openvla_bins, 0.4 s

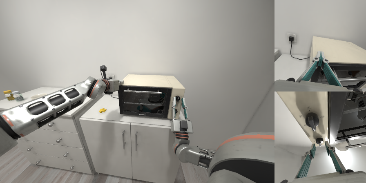R 256 58 564, 10 -91 41, -99 -5 13, 39. L -109 -65 631, 31 -19 93, 95 13 -29, 0. Camera 1268, 0 -92 -40

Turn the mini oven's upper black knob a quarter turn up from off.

128 128 128 129 128 128 3 128 128 128 128 128 128 0
